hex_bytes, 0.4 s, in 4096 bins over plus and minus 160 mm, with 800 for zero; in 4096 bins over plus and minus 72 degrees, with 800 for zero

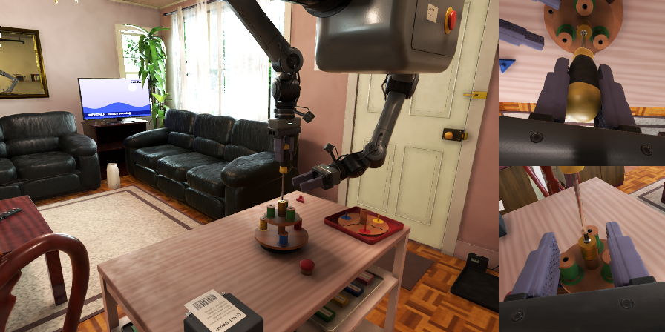R 169 324 954, -92 22 -31, -32 0 95, 47. L 110 228 938, 1 100 0, -82 1 -57, 27. Base. Camera 1330, 0 27 96, 100 -1 0

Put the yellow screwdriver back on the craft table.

B857FE7797FF8D38037FA8088006B98037F87BCCF4800800800
